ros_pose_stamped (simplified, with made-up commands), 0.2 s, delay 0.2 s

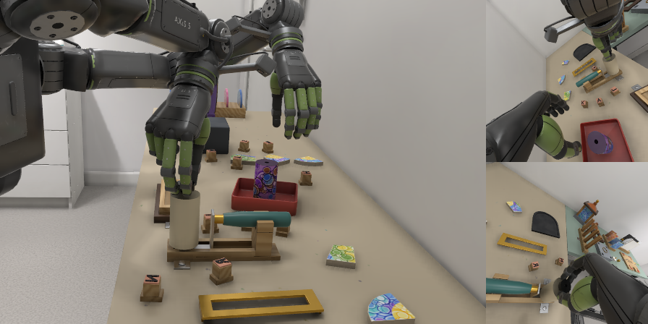R 427 -20 118, 0 0 -100, -8 -100 0, 21, tips 16 29 125, 23 64 126, 6 65 126, -10 43 56, -22 42 51. L 542 208 166, -1 0 -100, -44 90 0, 64, tips 15 -7 124, 21 -86 126, 4 -86 125, -13 -87 121, -28 -89 109. Base. Camera 615 -640 358, -16 94 -30, 98 19 6
right_pose: {position: {x: 0.4272, y: -0.0196, z: 0.1185}, orientation: {x: 0.999, y: -0.042, z: 0.001, w: 0.000}}
right_gripper: {position: 0.0212}
right_thumb: {thumb_x: 0.0158, thumb_y: 0.0287, thumb_z: 0.1245}
right_index: {index_x: 0.0233, index_y: 0.0643, index_z: 0.1255}
right_middle: {middle_x: 0.0057, middle_y: 0.0655, middle_z: 0.1257}
right_ring: {ring_x: -0.0102, ring_y: 0.0427, ring_z: 0.0559}
right_little: {little_x: -0.0218, little_y: 0.0419, little_z: 0.0510}
left_pose: {position: {x: 0.5418, y: 0.2078, z: 0.1659}, orientation: {x: 0.227, y: -0.974, z: -0.001, w: 0.003}}
left_gripper: {position: 0.0640}
left_thumb: {thumb_x: 0.0151, thumb_y: -0.0073, thumb_z: 0.1243}
left_index: {index_x: 0.0206, index_y: -0.0863, index_z: 0.1257}
left_middle: {middle_x: 0.0040, middle_y: -0.0863, middle_z: 0.1254}
left_ring: {ring_x: -0.0125, ring_y: -0.0866, ring_z: 0.1214}
left_little: {little_x: -0.0277, little_y: -0.0890, little_z: 0.1090}
base: {forward: 0.0000, left: 0.0000, turn_left: 0.000}

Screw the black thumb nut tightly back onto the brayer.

right_pose: {position: {x: 0.4262, y: -0.0198, z: 0.1189}, orientation: {x: 0.957, y: 0.290, z: 0.002, w: -0.002}}
right_gripper: {position: 0.0347}
right_thumb: {thumb_x: 0.0148, thumb_y: 0.0217, thumb_z: 0.1244}
right_index: {index_x: 0.0233, index_y: 0.0713, index_z: 0.1255}
right_middle: {middle_x: 0.0060, middle_y: 0.0715, middle_z: 0.1256}
right_ring: {ring_x: -0.0101, ring_y: 0.0404, ring_z: 0.0623}
right_little: {little_x: -0.0219, little_y: 0.0407, little_z: 0.0542}
left_pose: {position: {x: 0.5412, y: 0.2079, z: 0.1665}, orientation: {x: 0.227, y: -0.974, z: -0.001, w: 0.003}}
left_gripper: {position: 0.0639}
left_thumb: {thumb_x: 0.0152, thumb_y: -0.0071, thumb_z: 0.1244}
left_index: {index_x: 0.0206, index_y: -0.0861, index_z: 0.1258}
left_middle: {middle_x: 0.0040, middle_y: -0.0867, middle_z: 0.1255}
left_ring: {ring_x: -0.0125, ring_y: -0.0863, ring_z: 0.1213}
left_little: {little_x: -0.0282, little_y: -0.0884, little_z: 0.1093}
base: {forward: -0.0001, left: 0.0001, turn_left: 0.000}
